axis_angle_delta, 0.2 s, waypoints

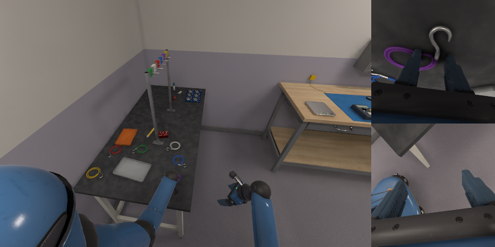R 530 -20 174, 17 48 -86, 94 -34 -1, 94. L 554 325 18, 30 27 -92, -68 74 0, 41. Base. Head 22 40. Camera 109 31 959, 71 29 -64, 37 -93 0

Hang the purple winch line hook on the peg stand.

right position: 0.0 0.0 0.0
left position: 0.0 0.0 -0.1; rotation: 0.40 0.89 0.22 0.1; gripper: 0.1
base: 0.0 0.0 0.0
